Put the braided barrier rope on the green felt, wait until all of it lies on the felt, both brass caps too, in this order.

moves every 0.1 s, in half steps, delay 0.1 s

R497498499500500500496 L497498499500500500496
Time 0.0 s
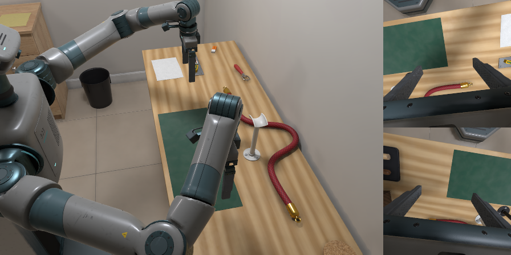C544 R518692399500600500480500598128e483659329 L495691536500600500480500598128e424655573

R507504501500506500500e501496502 L506504499500508500500
R521512503501516497495e502486504 L519512502500518500495e509490491
R542524508500530496500e503478505 L535526503501534497500e512478488
R560536508502540495492e501470511 L548536507501546497492e519484484
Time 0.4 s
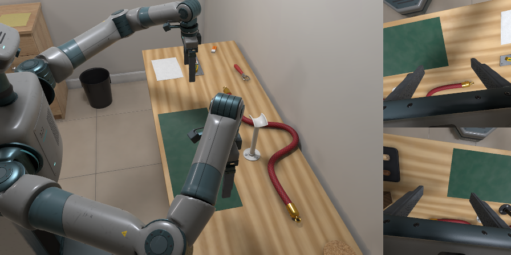C544 R520694399500600500487500599119e483657329 L497693537500600500488500599119e425654572

R578544513504552494500e502460517 L563544509503560496500e529492477
R591552513505560491493e506468526 L572552511503570496493e540508469
R601558515505566491500e512490539 L580560512502576495500e547520464
R606562517506570490492 L585562514502580495492e555526457
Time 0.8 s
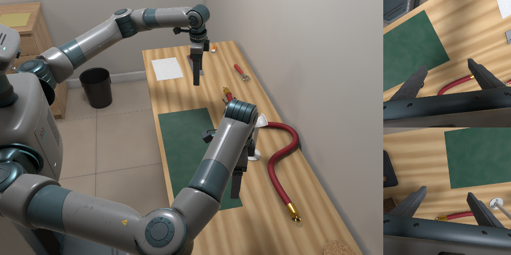C544 R533701401503600501517499599104e483652333 L508701538501600500522499597104e430653568

R609564517506572490500 L587566513503582496500e552528452
R609564517508572489492 L589566512504584496492
R609566517508572489500 L589566512506584495500
R609562517508572489493 L589564514506584495493
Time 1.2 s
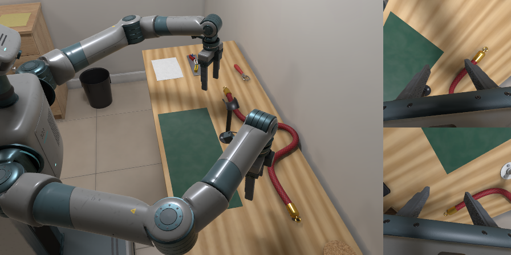C544 R551712404508600502552494585088e487656342 L522711540503600500562498578088e438657561

R607562518509572491500 L587564513506584495500
R603562518509570491496 L582562513506580495496
R593556516509564491500 L574556510504574496500
R580550514509556491497 L565550510504564496497
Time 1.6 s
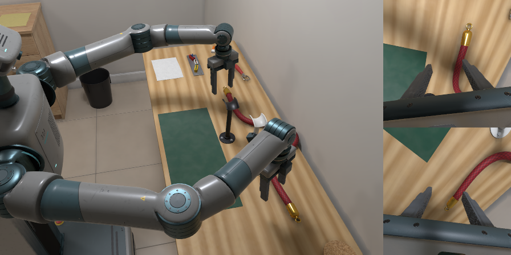C544 R567721407512599503580489560077e490661355 L535721542505600501589496545077e447661550

R565540510507546492500 L553540507504552496500
R551530508506536495500 L540530505505542497500
R534520506504524496500 L528520502504528498500
L514510502504516498500
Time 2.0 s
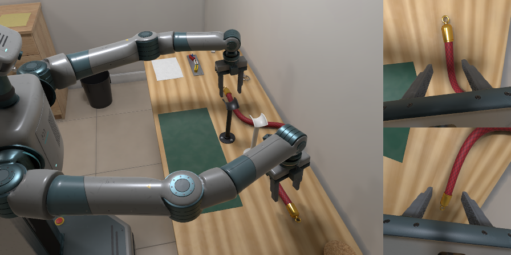C544 R576726409515599503590485542074e491663364 L542727543506600501597494522074e452663543

hold
hold
hold
hold
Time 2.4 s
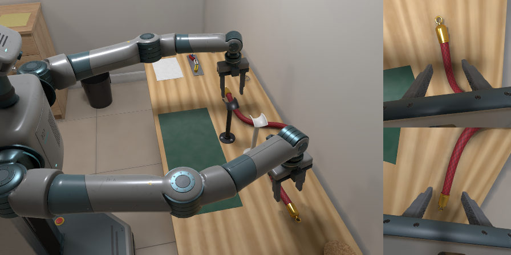C544 R578728409516599503591484538074e491664367 L544728544507600502598493517074e454664539

hold
hold
R495496498 L494496496
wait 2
R495496498
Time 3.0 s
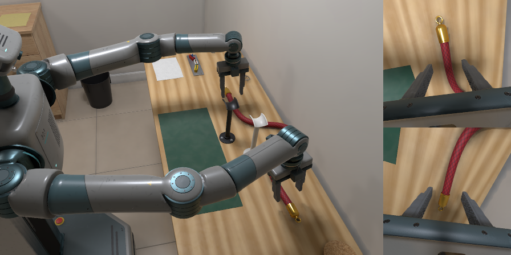C544 R578727409516599503591484538074e491664367 L544727544507600502598493518074e453664540

hold
hold
hold
R498514501502504499491 L496514500500500500496
R501528502502508499480 L496530502499500498489
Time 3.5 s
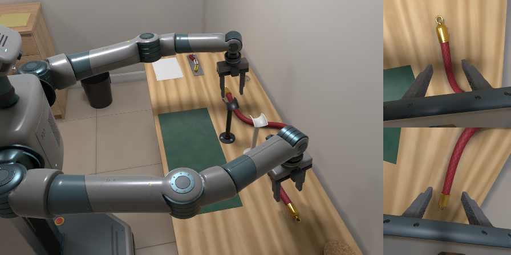C544 R578727409516599503591484538071e491664367 L544727544507600502598493518074e453664540

R504546503502508499500 L499548503e504522489
R505552502501506497493 L501554502501500497493
R505552502502504495500 L501554502501500497500
R504546500502502495497 L500548500501500497496
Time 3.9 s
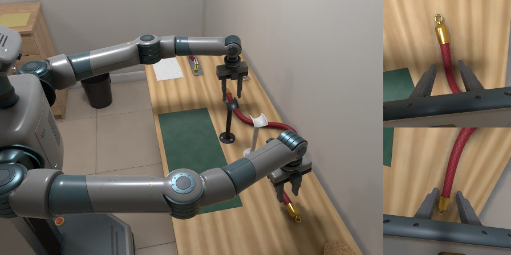C544 R579734409517599503592483535047e491668368 L544735544507600502598492518056e453667540

R504536500 L500538500501500497500
R503528501501500497460 L500528500501500497460
R500518500501500497460 L497518499501500497460
R497510499501500497490 L497508499501500497476
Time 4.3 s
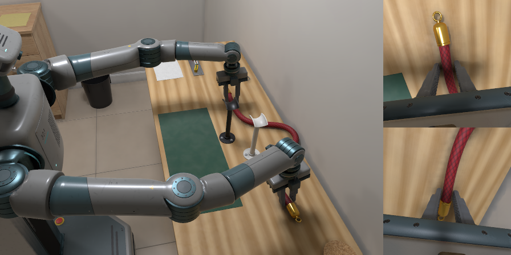C544 R580740409519598504592481534023e491671368 L545740544509600502598491518023e453670540

R497510499500500500490
R497510499500500500490
hold
hold
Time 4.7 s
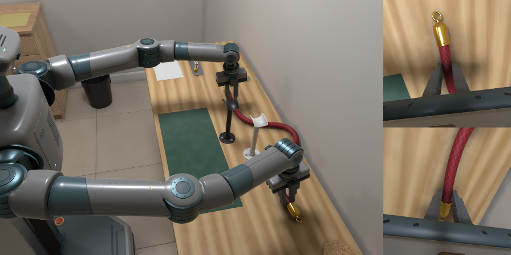C544 R580740409520598504592480534023e490671368 L545740544510599502598490518023e453670541

hold
hold
R497490504 L498484496501500502500
R497466508500502504500 L501460493502500504500
R497434517502504504500 L505426484
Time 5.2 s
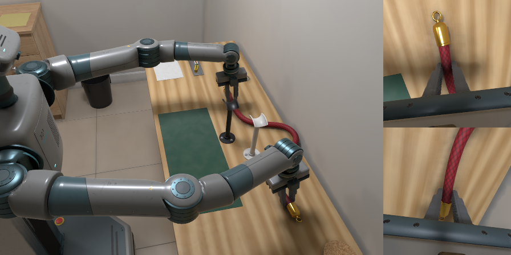C544 R580739410520598504592480534023e490671368 L545740544509600503598490518023e453670540

R495400527503506501500 L510392475502500499500
R493372539504508496500 L514368462502500495500
R491356549507510492500 L520354450502502490500
R493346557507512488500 L526348445504502485500e515422468
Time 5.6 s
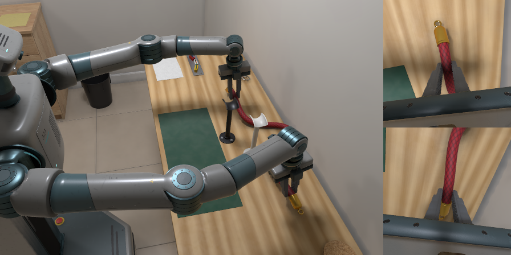C544 R580725414520598505593480530023e491661371 L547725541510599503598490518023e455661537

R495342554509512487500 L528344448505502482500e507420474
R497338535508512485500 L528338466505500479500e500418478
R499336507507512483500 L527336487506500477500e497420479
R505340471505510484500 L523340511507500474500e494426487
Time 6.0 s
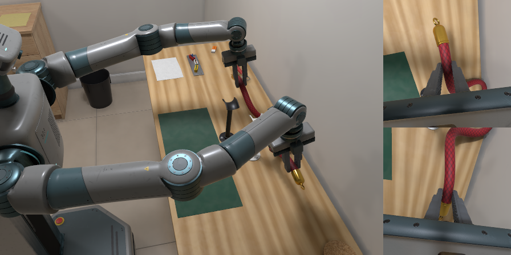C544 R580701422527596507593472523023e490648371 L552701534519598506597480516023e454648536

R512348438503510483500 L521348530509502473500e488432495
R516360407501508484500 L519360548511502472500e484440504
R518374388499506485500 L517374561512502474500e481450507
R519392377497504486500 L511390568512502474500e480458514
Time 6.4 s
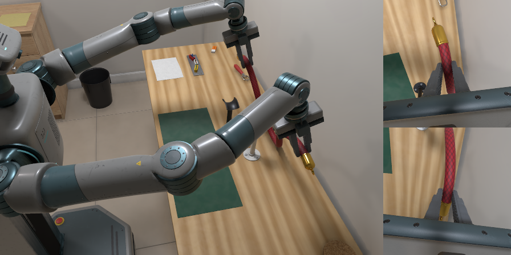C544 R583678413536593507591463518023e487638364 L556678538533594510593466514023e451637537

R518406375497504486500 L509404572513502476500e479468517
R517424382496504488500 L507422568512500479500e481478516
R515436395495502489500 L503436561511500481500e486484516
R510452412 L501452551508500485500e488488512
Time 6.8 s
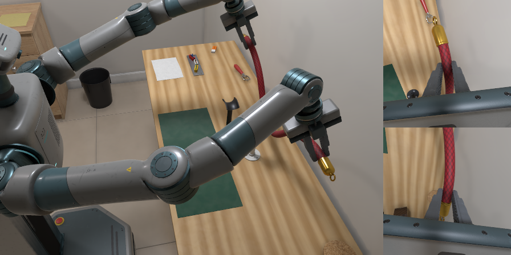C544 R586664394542590505589457517023e485632354 L558664549544589515588454511023e447633541

R507464432496500493500 L500466540507500488500
R503478456 L497478526
L497486513
L497492504
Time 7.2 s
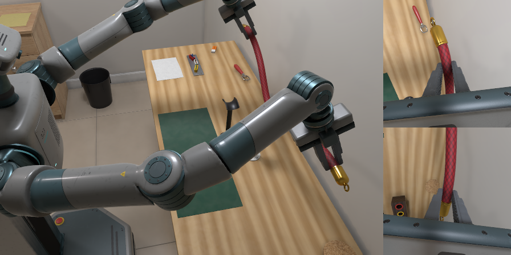C544 R588659384545589503588455518023e484631351 L559659555549585517585449510023e445632543

hold
hold
hold
hold
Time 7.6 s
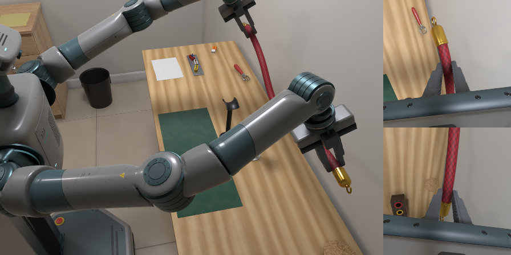C544 R588659383545589503587455518023e484630350 L559659556549585518585448510023e445631543

hold
hold
hold
hold
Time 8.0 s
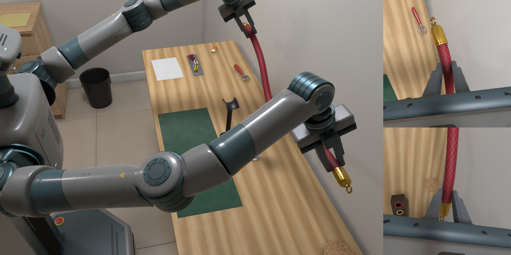C544 R588659383545589503587455518023e484630350 L559659556550585518585448510023e445631544

hold
hold
hold
hold
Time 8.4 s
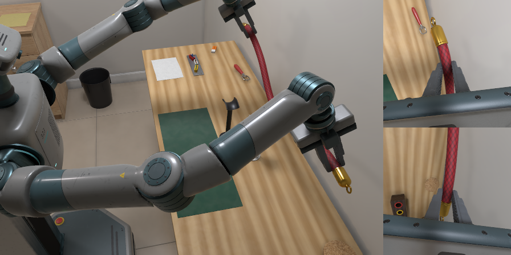C544 R588659383545589503587455518023e484630350 L559659556549585518585448510023e445631544

R495496498
hold
hold
R471494495498502505500 L476496501498500505500
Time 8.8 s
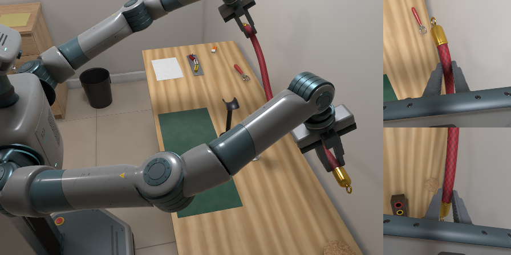C544 R588659383545589503587455518023e484630350 L559659556549585518585448510023e445631544

R444494490499502512500 L452494502495500513500
R411492486498502519500 L424492504493498521500
R383490484497502526500 L402490506489498528500
R359490485496500533500 L384490508487496533500
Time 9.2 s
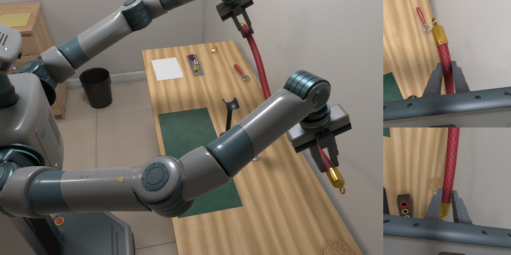C544 R580659382540591502590460517023e482630343 L553658556544589516588455511023e443630546

R338490489496500538500 L368488509484496539500
R327488492495498540500e472470447 L356488511484494544500e478480518
R321486499496498542500e462448450 L346488509482494545500e474482524
R320484511496496542500e455430460 L335488506484494544500e457478539
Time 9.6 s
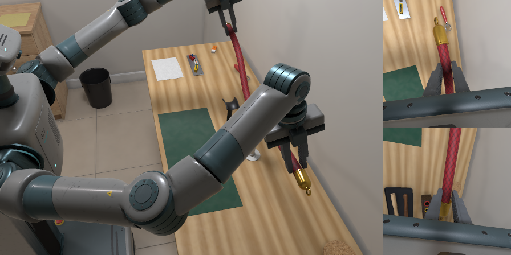C544 R557657381523597501596477518023e477626333 L533657557525596509595474516023e438628552

R327486525497494539500e454424476 L327486503485492541500e437468553
R357488549498492532500e464428500 L325488498487490533500e407456569
R394490575501490524500e477434529 L326492490490486525500e382448576
R431494608503486514500e498450563 L334498484492480515500e369446574
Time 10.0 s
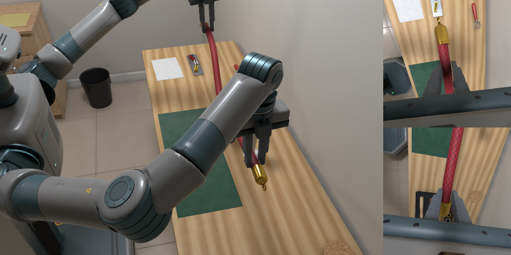C544 R532656386505600500597495522023e470615330 L508655558506600503597494521023e424622563

R457494638504482507500e513466589 L347506480494474510500e372458566
R473496656503480501500e525478608 L367510479496468506500e390476552
R481496664504478498500e526486621 L383510480497464504500e409494547
R484498666503478496500e525492628 L399510481497462504500e426504539
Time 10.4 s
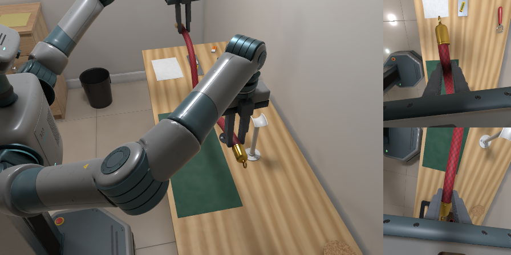C544 R525655406500600501595499531023e473609345 L486656555501600501594498534023e404617573

R486498665504476494500e521496632 L408508481496460502500e436508534
R486496665504474494500e517498639 L417508481498458501500e443510528
R486496665504474494500e511502644 L422508483498458501500e448510526
R488496665504472494500e505506649 L428508485499458503500
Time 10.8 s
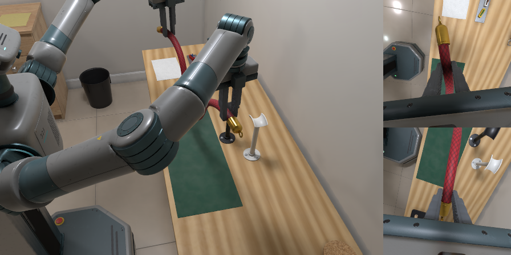C544 R524655432502600502590497543023e475608365 L472658553501600500584499554023e393619579

R489498666503470492500e497510656 L430510485499458503500
R490498665503468492500e486514661 L432512485500456500500
R489498666503464492500 L434514484500456500500
R489496666504460489500 L433516482500454500500
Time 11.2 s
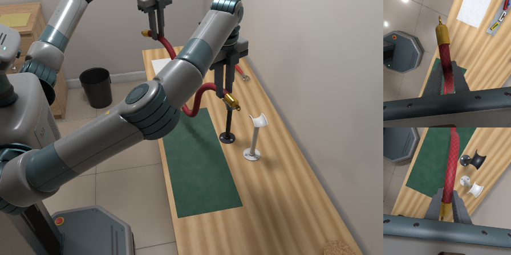C544 R523655459505600504582494557023e474610390 L461661551501600500570499572023e385621582

R488500665505454487500 L436518478498454501500
R490512661505444484500 L441522458498454501500
R491528654508434480500 L451524433498458501500
R494544641509426478500 L462528405501462502500e505484493
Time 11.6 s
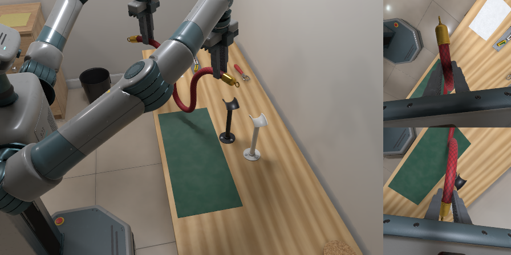C544 R521656485509599507565488576023e468615415 L452664548501600500550499587023e380623584

R496556627509424473500 L474528384501464502500e522470482
R499566614508424471500 L483532366498466501500e538460472
R497572606506426472500 L488538354498466501500e554454464
R496576591505432473500 L493546347498466501500e573456457
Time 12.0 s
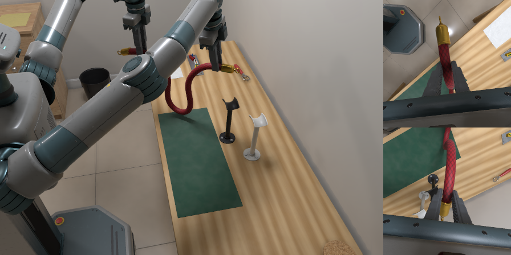C544 R521665505518597516528479594023e466622424 L448669530501600501532499595023e384617581

R497576571502444477500 L502552345497466499500
R496572520498462487500 L512566349497464499500
R497564466492480502500 L523580357497464499500
R499554407483492515500 L529592374498468501500
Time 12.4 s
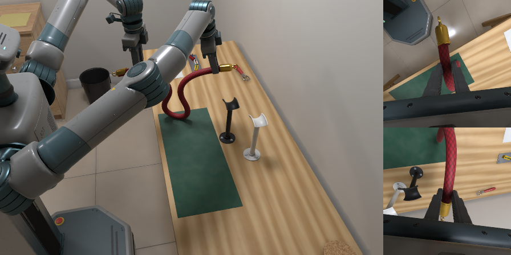C544 R521677516522595522498478598023e469627424 L449678508501600502514498599023e399610571

R497546363477500525500 L532598388497472499500e608494435
R497538341472506529500 L533596405497474499500e601502439
R496534330472510529500 L534592416497474499500e593508440
R498538329474512524500 L535586422497472499500e591512437
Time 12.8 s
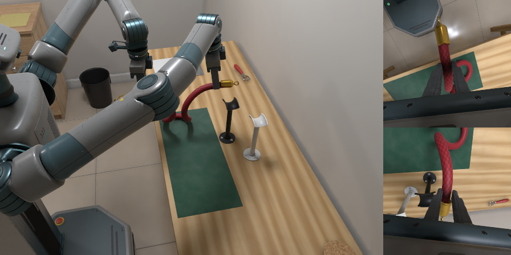C544 R521685496511599511499489599023e476629411 L454693491500600501498499600023e415608561

R502548334478518520500 L536580424497470499500e590514433
R508568344487528513500 L537572426499464498500e584514431
R511590361493538508500 L537562430499460498500e577512431
R513610378497550504500 L536552438500456500500e566510436
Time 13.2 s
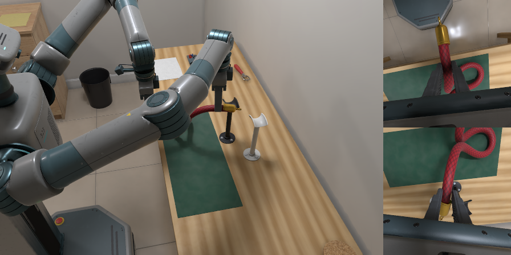C544 R522693471502600500510499599023e483631392 L459706479500600501481499598023e428610550

R513622391499558503500 L535544445500454500500e558510438
R511630401501568502500 L535538449499450498500e551508441
R508632409501574502500 L536534451499446498500e547508441
R505626415500580500500 L538534450499442498500e546508439
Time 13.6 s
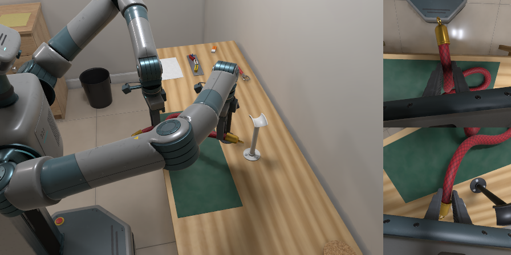C544 R524713454500600500541500591023e488639376 L465713471500600501457499590023e436610540

R500616424500582500500 L540534451500438500500e545508438
R493598432500582500500 L541532453499434498500e542508437
R484582441500580500500 L540528455499432498500e538506441
R480564450502574499500 L535522463499436498500e532506446
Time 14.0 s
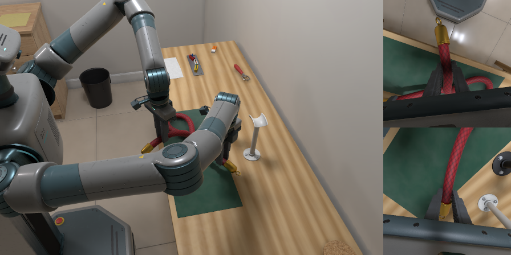C544 R525729444500600499572500569023e489645369 L471718464500600501433499574023e441611532

R476548461502564499500 L531518469499442498500e526506454
R477534471500552500500 L524514477500452500500e521506465
R481524480500540500540e500518482 L518510482500462500500e515504472
R488514488500526500500 L511504490500476500500
